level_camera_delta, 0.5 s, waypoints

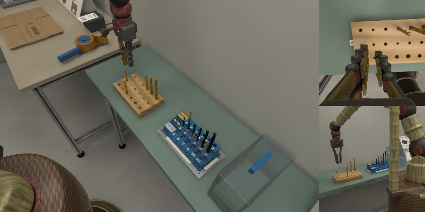R -135 551 705, 0 100 -1, 60 -1 -80, 12. Camera 1576, -1 77 64, 100 1 0

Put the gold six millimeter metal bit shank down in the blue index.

R478562520501499501500
